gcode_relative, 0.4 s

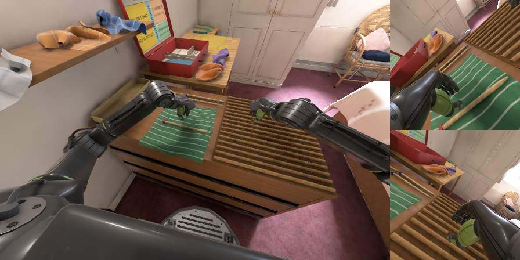R 550 -147 779, 25 17 -95, 97 0 25, 30, tips 15 24 124, 21 69 125, 4 69 125, -13 70 122, -27 72 109. L 524 158 744, 5 -1 -100, -97 22 -5, 22, tips 15 -28 124, 21 -65 125, 4 -65 125, -13 -66 122, -27 -68 109. Base. Head 12 50. Camera 97 16 1175, 63 13 -77, 21 -98 0

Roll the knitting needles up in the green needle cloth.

T1 G91 G1 X0.0 Y0.0 Z0.0 A0.0 B0.0 C0.0 S30.2
T2 G91 G1 X59.1 Y47.7 Z5.4 A-0.9 B0.7 C4.3 S23.3
T2 M100 (index) 0.0 -1.3 0.0
T2 M100 (middle) 0.0 -0.9 0.0
T2 M100 (ring) 0.0 -1.2 0.0
